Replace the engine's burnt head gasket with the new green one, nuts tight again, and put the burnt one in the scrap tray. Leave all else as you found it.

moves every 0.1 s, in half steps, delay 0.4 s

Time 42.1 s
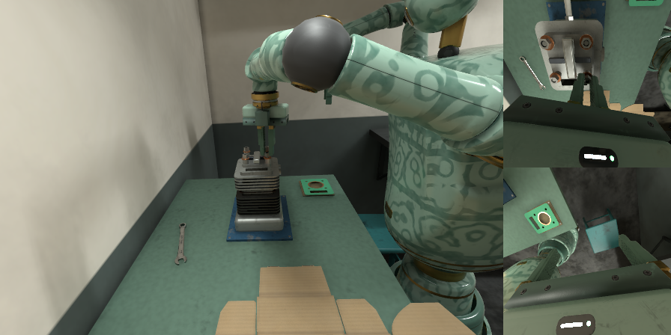C522 R573544514500600501520499598110e643472506 L508562417500600500600500494012e523503346

L502498500500386498500
L502498500500384498500
L502498500500384500500
L502498500498384500500
L502498500500384500500
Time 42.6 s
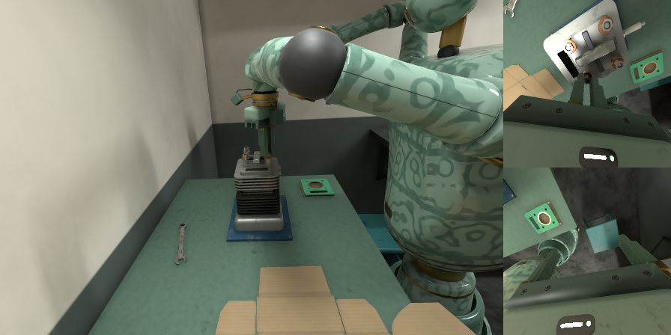C522 R573544514500600501520499598110e643472506 L508562417499600500559500581012e522505346

L502498500500384500500
L502498500500384498500
L502498500500384500500
L502498500500384500500
L502498500500394500500
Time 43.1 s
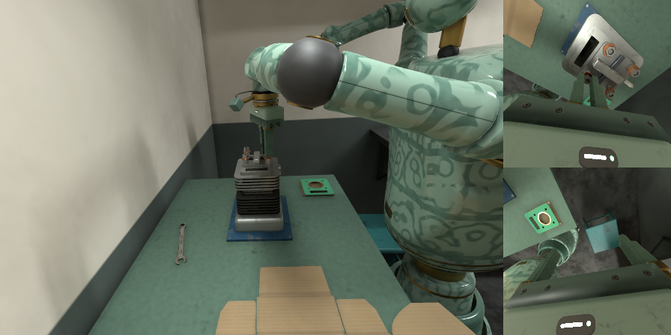C522 R573544514500600501520499598110e643472506 L508562417500600500444500583012e521508346

L502494500500434498500
L500488500
L502486500500496500500
L502486500
hold
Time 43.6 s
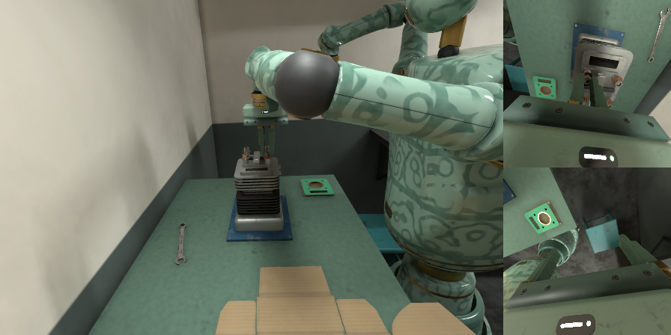C522 R573544514499600501520499598110e643472506 L508561417500600500400500501012e520511346

hold
hold
hold
L508492497500508500500
L519486492500522500500
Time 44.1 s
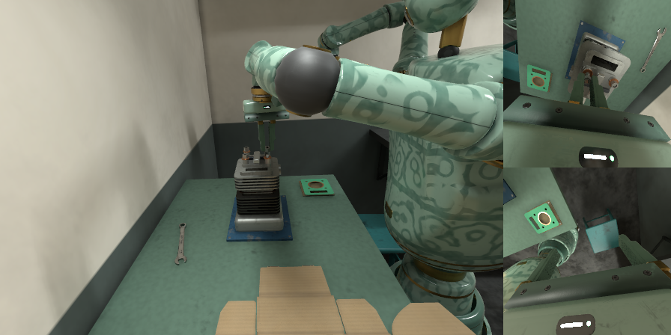C522 R573544514499600501520499598110e643472506 L508559417500600500400500490012e520510346

L542490482500546500500
L563504474500570500500
L571530471500590500500
L571556471500600500500
L569572473500604498500
L567580473498604498500
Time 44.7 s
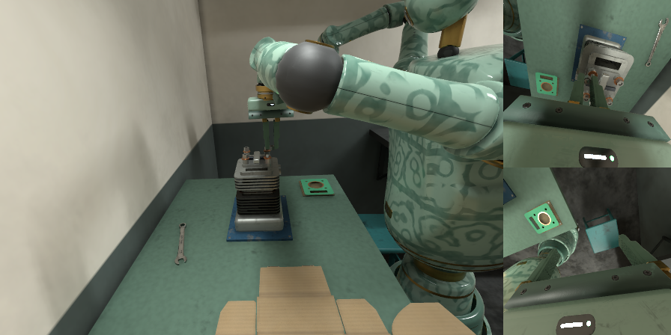C522 R573544514500600501520499598110e643472506 L514557415500600500401500516012e521508342

L565582474500604500500
L565582474500604500500
L563582474500604498500
L559584476500604498500
L552586479500602500500
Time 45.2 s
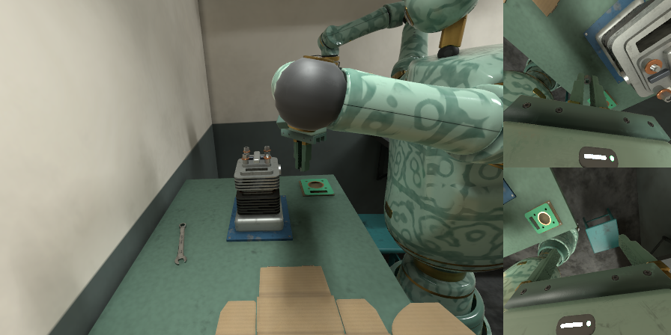C522 R573544514500600501520499598110e643472506 L533575407500600500458500591012e519516337

L542584484502592500500
L529574489502568500500
L519562492500544500500
L508550497500522500500
L502540500
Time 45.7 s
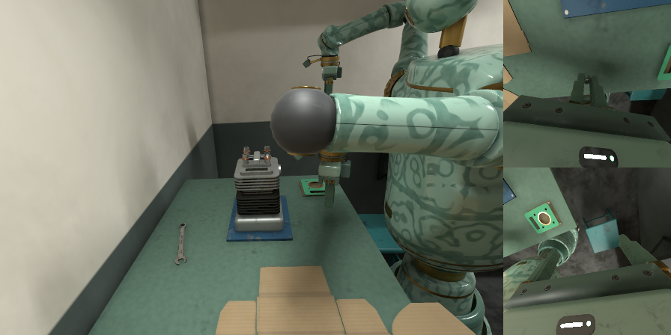C522 R573544514500600501520499598110e643472506 L548597402500600499545501589012e518523339

L500528500
L500516500
L500506500
L500506500
hold
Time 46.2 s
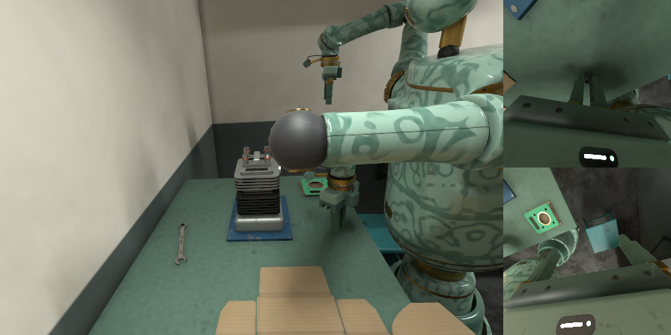C522 R573544514499600501520499598110e643472506 L553614400500600500575500566012e517532344

hold
L500506500500500500510
L500506500500500500509
hold
hold
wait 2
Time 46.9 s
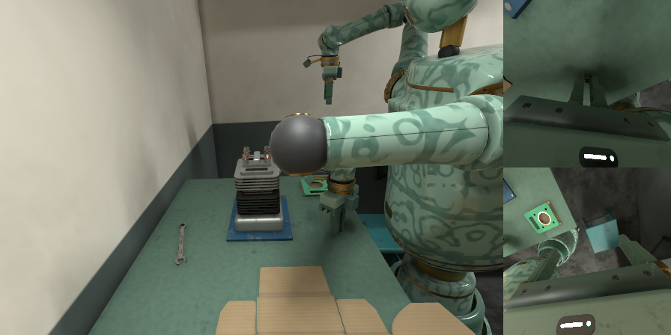C522 R573544514500600501520499598110e643472506 L553616400500600500575500566021e517533344

L500496500
L500490500
L500478500
L502468498
L498458502500506500500
L487448507500518500500
L475438514500534498500
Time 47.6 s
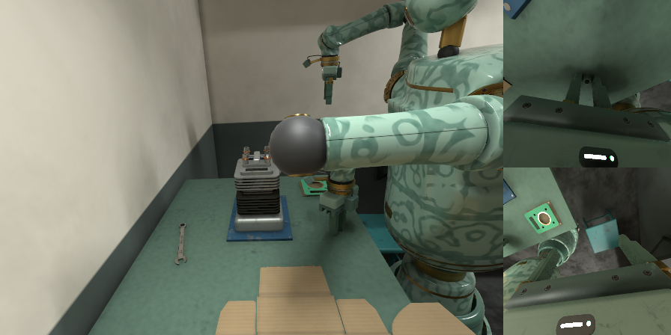C522 R573544514499600501520499598110e643472506 L553614400500600500575500566021e517531343

L462428522500552498500
L453422525500566500500
L451420529500572500500
L449418529500574500500
L449418529500574500500
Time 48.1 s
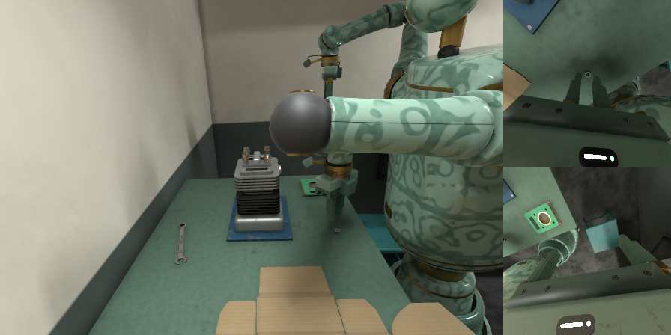C522 R573544514500600501520499598110e643472506 L550602402500600500584500555021e518522342

L449418529500574500500
L449420531500574500500
L447422531500574502500
L447424531502574502500
L440436532502574500500
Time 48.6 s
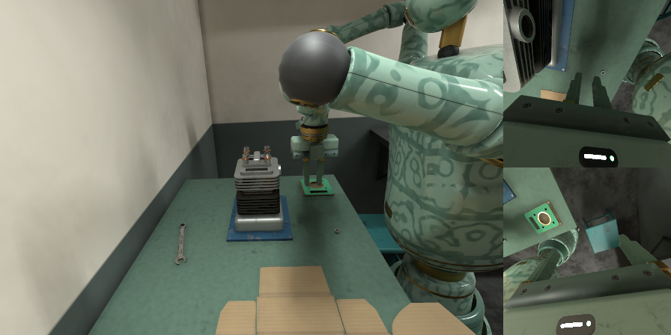C522 R573544514500600501520499598110e643472506 L534578410500600500599500484021e523502342

L432452537500574500500
L423468543500574500500
L417480548500574502500
L419490548500570502500
L425496543502564502500
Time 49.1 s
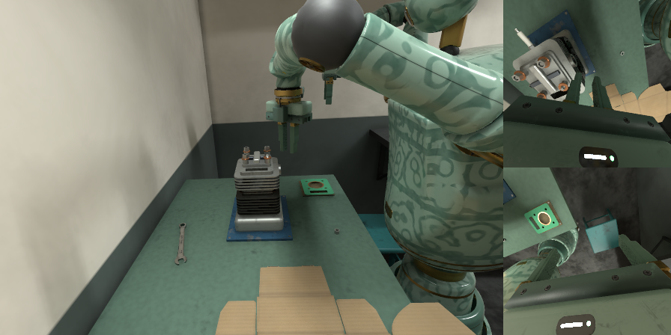C522 R573544514499600501520499598110e643472506 L518558419500600500565500424021e527494349

L440506532502550502500
L464520518500530502500
L483532508500516502500
L494538501
L500534500
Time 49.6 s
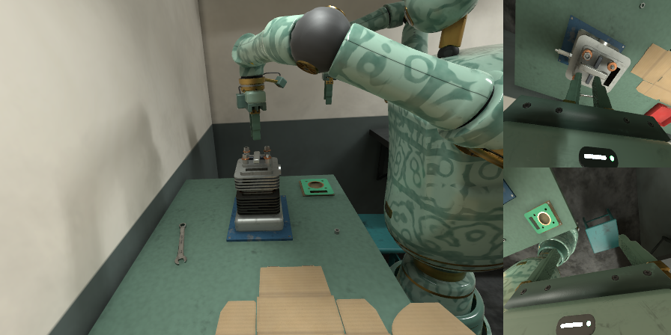C522 R573544514500600501520499598110e643472506 L497553431501600500507500400021e529499367

L500522500
L500512500
hold
hold
hold
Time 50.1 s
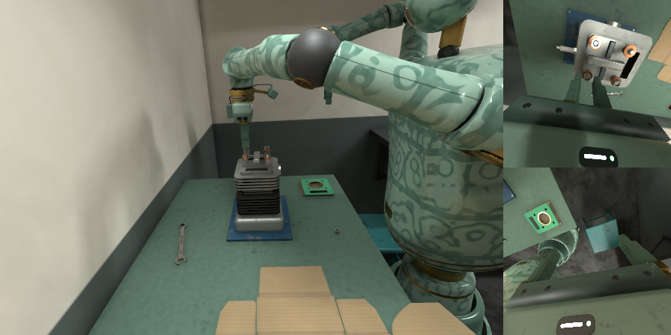C522 R573544514500600501520499598110e643472506 L493562432500600500496500400021e527504369

hold
hold
L502498498500500500479
hold
hold
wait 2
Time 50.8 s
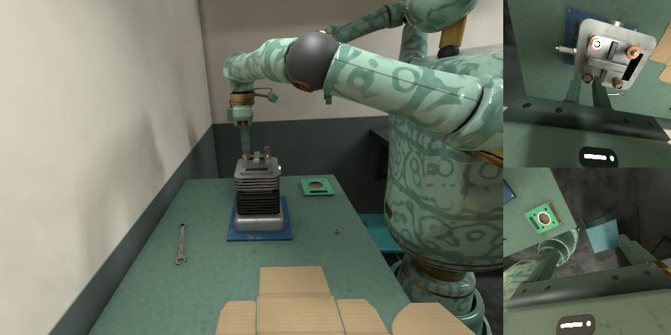C522 R573544514500600501520499598110e643472506 L493563432500600500496500400016e527504369

hold
L500498500500474500500
L500498500500430500500
L500498500500400500500
L500498500500392500500
L500498500500390500500
L500498500500390500500
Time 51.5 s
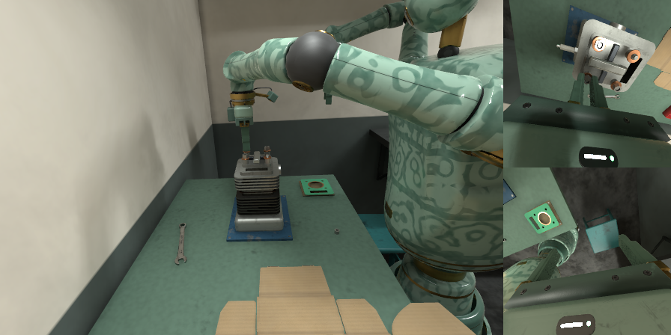C522 R573544514499600501520499598110e643472506 L493563432500600500521500402012e527504369

L500498500500390500500
L500498500500392500500
L500498500498392500500
L500498500498390500500
L500498500500390500500
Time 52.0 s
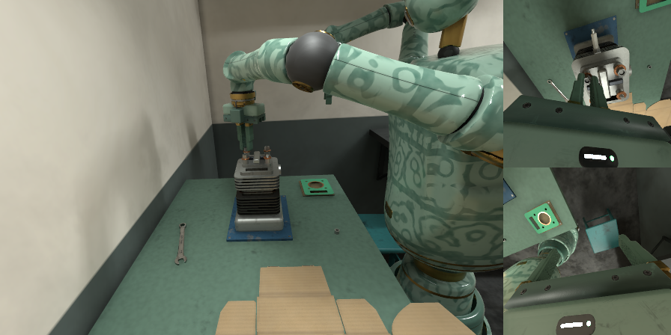C522 R573544514499600501520499598110e643472506 L493563432500600500595500469012e527504368

L500498500500390500500
L500498500500390500500
L500498500500390500500
L500498500500390500500
L500498500500392500500
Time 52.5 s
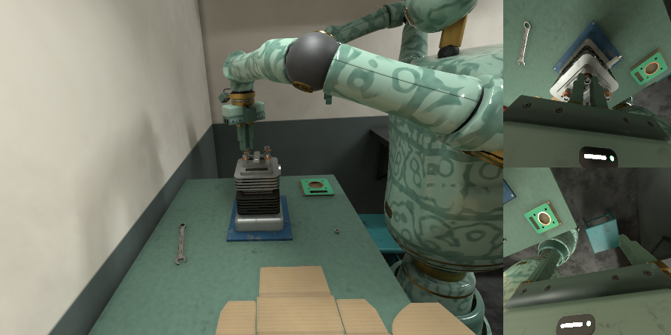C522 R573544514499600501520499598110e643472506 L493563432500600500574500567012e527504369

L502498500500392500500
L502498500500390500500
L502498500498390498500
L500498500498390498500
L500498500500390500500
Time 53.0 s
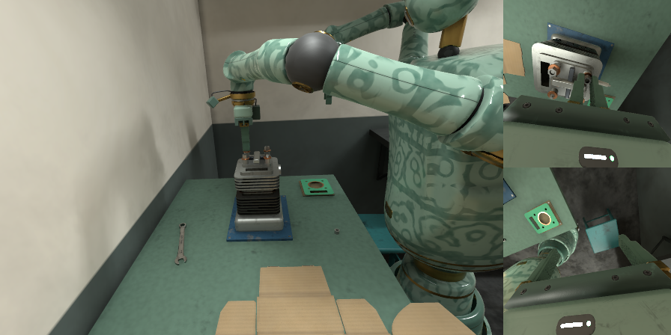C522 R573544514500600501520499598110e643472506 L493562432500600500479500598012e527504368

L500498500500390500500
L500498500500392500500
L500498500500392500500
L500498500498390500500
L500498500498390500500
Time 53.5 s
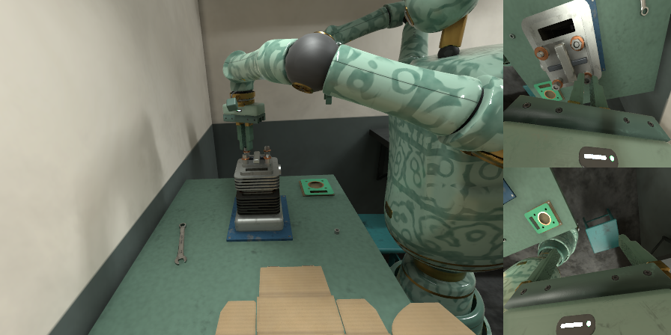C522 R573544514499600501520499598110e643472506 L493562432500600500405500530012e527505368

L500498500500416500510
L500498500500460500509
L502500500500490500500
hold
hold
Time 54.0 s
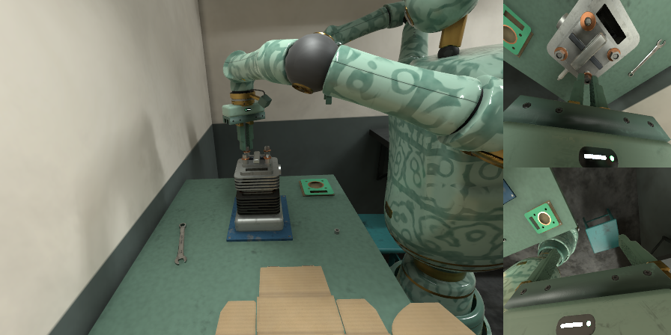C522 R573544514499600501520499598110e643472506 L493562432500600500418500442015e527505369

hold
L500498498500550500500
L500498498500600500500
L500498500500616500500
L502500500502616500500
L502500500502616500500
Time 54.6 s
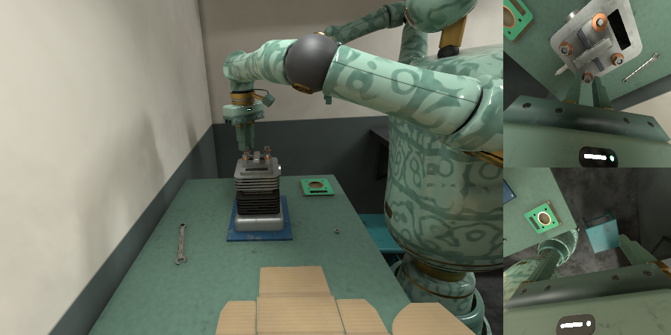C522 R573544514500600501520499598110e643472506 L493562432500600500424500435021e527505368

L500498498500616500500
L500498500500616500500
L502500500500616500500
L502500500500618502500
L500498498502618502500
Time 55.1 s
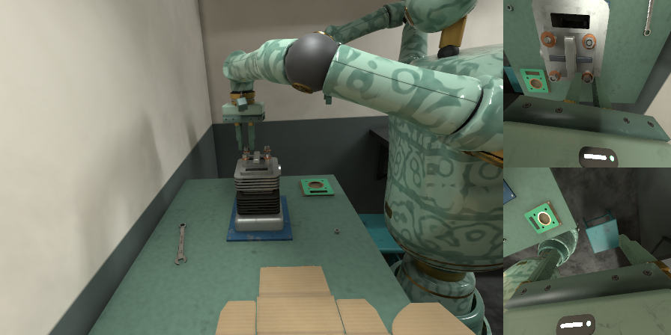C522 R573544514500600501520499598110e643472506 L493562432500600500410500543021e527505368

L500498498502616500500
L500498500500616500500
L500500500500616500500
L502500500500616500500
L502498498502616500500
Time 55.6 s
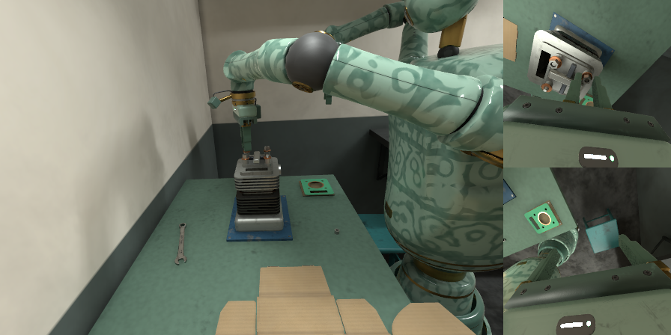C522 R573544514499600501520499598110e643472506 L493562432500600500499500600021e527504368

L500498500502618500500
L500498500500618500500
L502500500500616500500
L500500500502616500500
L500498498502616500500
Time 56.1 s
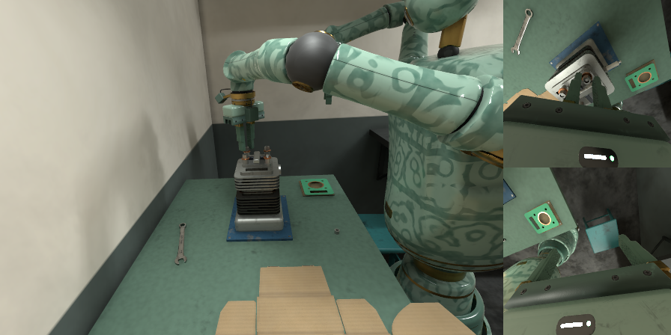C522 R573544514500600501520499598110e643472506 L493562432500600500589500545021e527504368

L500498498500616500500
L500498500500616500500
L502500500500616500500
L502500500502608500500
L500498498502568500500
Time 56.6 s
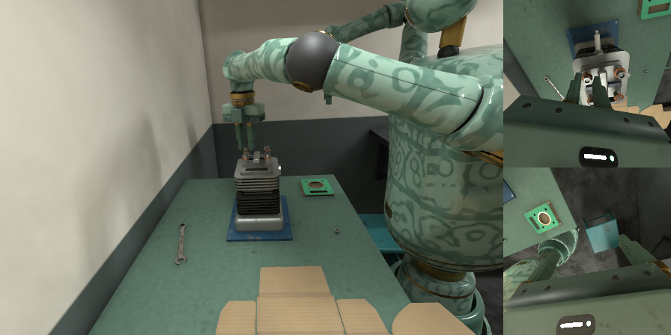C522 R573544514500600501520499598110e643472506 L493562432500600500579500439021e527504369

L500498498500524500479
hold
hold
hold
hold
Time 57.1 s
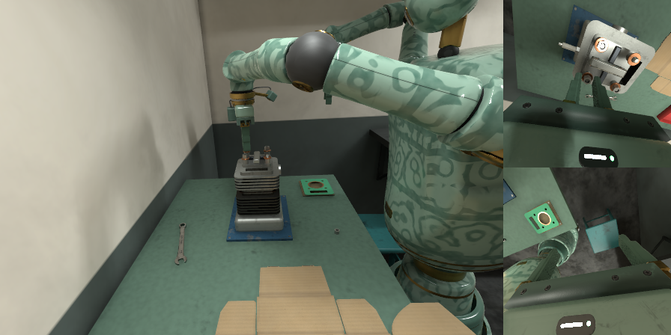C522 R573544514500600501520499598110e643472506 L493562432500600500506500400020e527504368

hold
L500500500500450500500
L500500500500400500500
L502500500498386500500
L502500500498384500500
L502500500500384500500
L500500500500384500500
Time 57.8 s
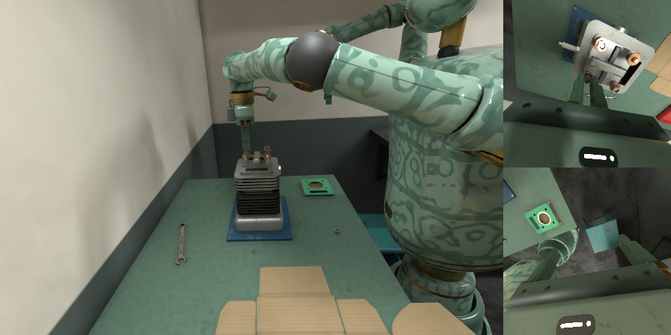C522 R573544514499600501520499598110e643472506 L493562432500600500532500405012e527504368

L500500500498384500500
L500500500498382500500
L500500500500382500500
L500500500500384500500
L500500500500384500500
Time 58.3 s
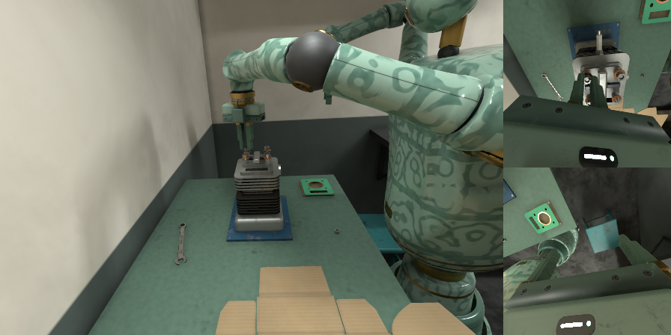C522 R573544514499600501520499598110e643472506 L493562432500600500599500486012e527504369

L500500500500384500500
L500500500498384500500
L500500500498384500500
L500500500500382500500
L500500500500382500500
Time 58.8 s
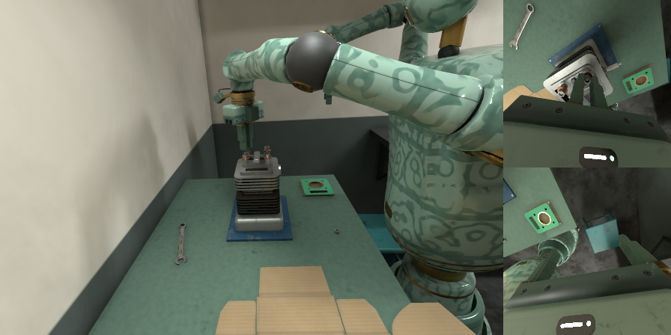C522 R573544514499600501520499598110e643472506 L493562432500600500556500583012e527504368

L500500500500384500500
L500500500498384500500
L500500500498384500500
L500498500500384500500
L500498500500382500500
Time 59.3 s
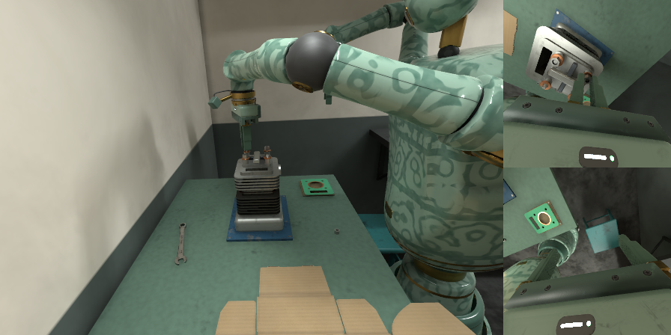C522 R573544514499600501520499598110e643472506 L493562432500600500449500586012e527504368

L500498500500382500500
L500498500500384500500
L500498500500392500510
L500500500500434500509
L502500500500478500500
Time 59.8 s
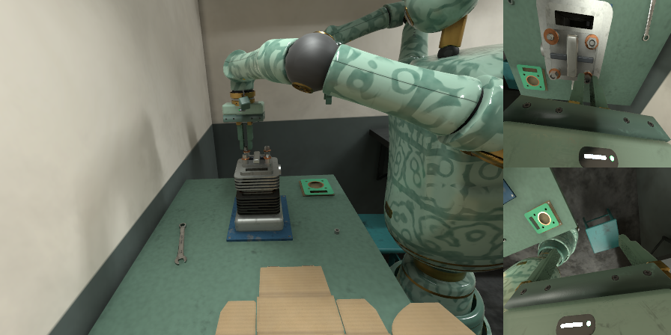C522 R573544514500600501520499598110e643472506 L493562432500600500400500492012e527505368

hold
hold
L500498498
hold
hold
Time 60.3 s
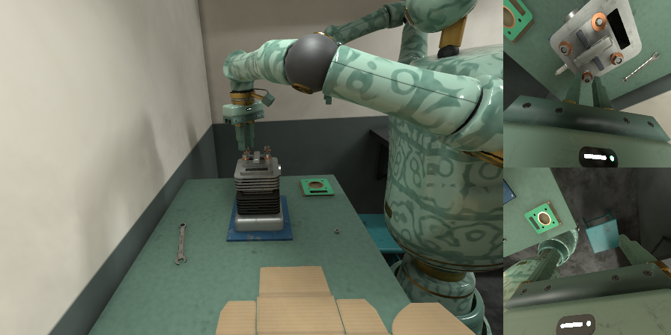C522 R573544514500600501520499598110e643472506 L493562433500600500424500435021e527505368

hold
L502500500500548500500
L502500500500598500500
L500498500500616500500
L500498500500618500500
L500500498500616500500
L500500498500616500500
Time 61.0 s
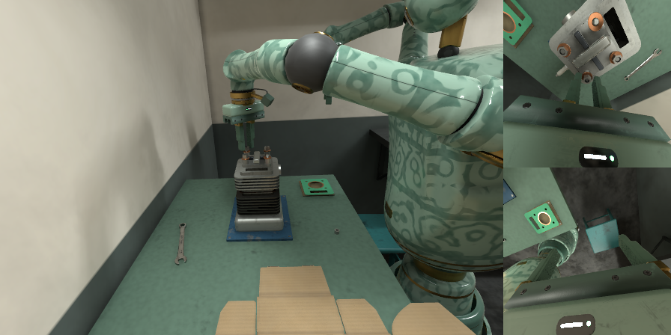C522 R573544514500600501520499598110e643472506 L493562432500600500410500456021e527505368

L500498500502616500500
L502498500502616500500
L502498498500618500500
L500498498500618500500
L500500500500616500500
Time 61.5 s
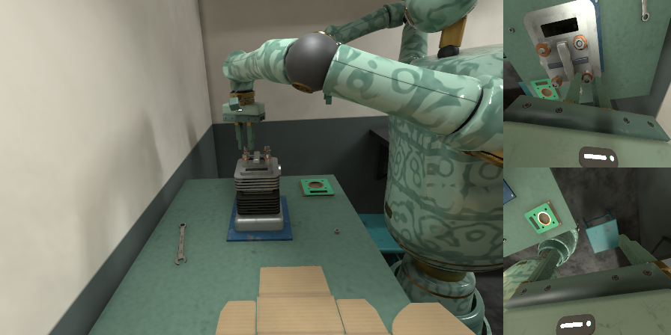C522 R573544514500600501520499598110e643472506 L493562432500600500421500562021e527505368

L500500500502616500500
L502500500502616500500
L502498500502616500500
L500498500500616502500
L500498500500616502500
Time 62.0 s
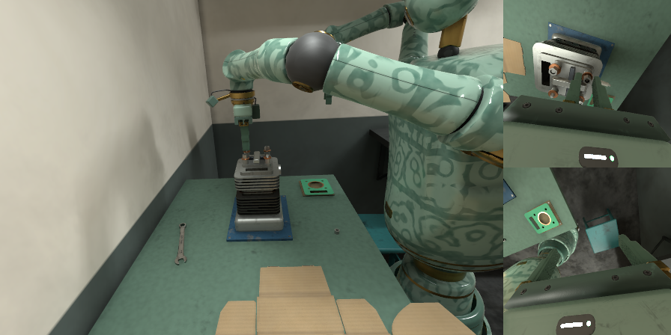C522 R573544514500600501520499598110e643472506 L493562432500600500521500598021e527504369

L502500498500618500500
L502500498502618500500
L500498500502616500500
L500498500500616500500
L500500500500616500500
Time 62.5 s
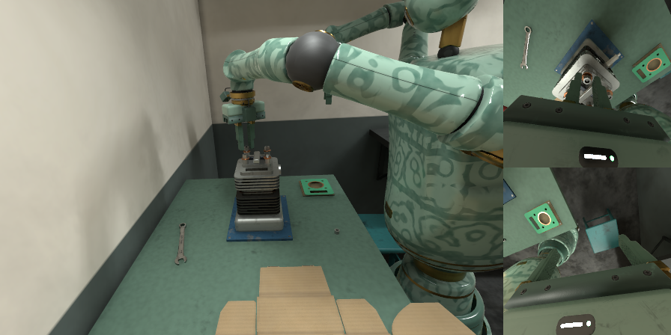C522 R573544514500600501520499598110e643472506 L493562433500600500597500524021e527504369

L500500500500616500500
L500498498500616500500
L502498498500608500500
L502498500500568500500
L500498500500524500479
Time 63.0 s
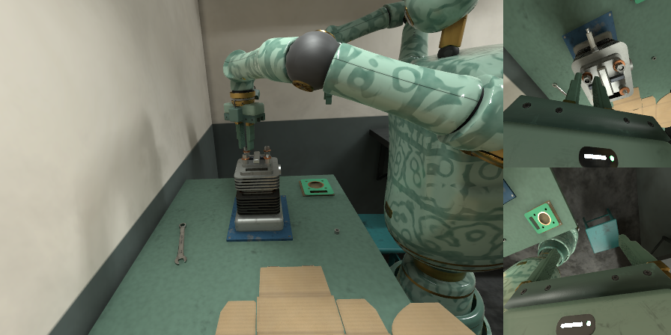C522 R573544514500600501520499598110e643472506 L493562433500600500564500423021e527504369

hold
hold
hold
hold
hold
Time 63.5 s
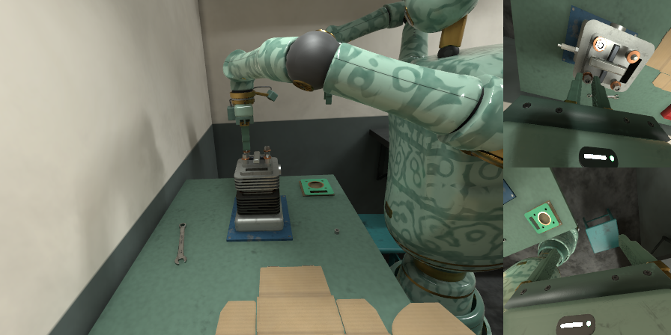C522 R573544514499600501520499598110e643472506 L493562432500600500505500400012e527504369

L500500500500450500500
L500500500500400500500
L500500500500384500500
L500500500500384500500
L500500500500384500500
L500500500500384500500
L500500500498384500500
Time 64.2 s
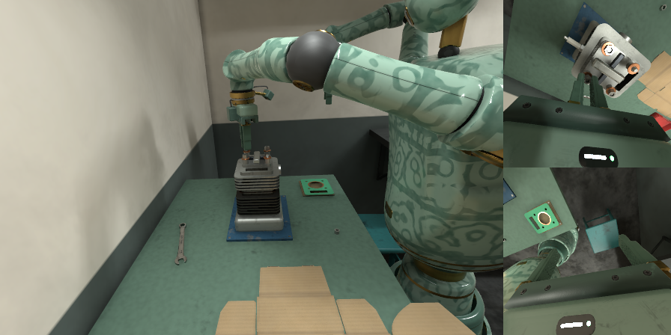C522 R573544514499600501520499598110e643472506 L493562432500600500542500409012e527504369

L500500500498384500500
L500500500500384500500
L500500500500382500500
L500500500500382500500
L500500500500384500500
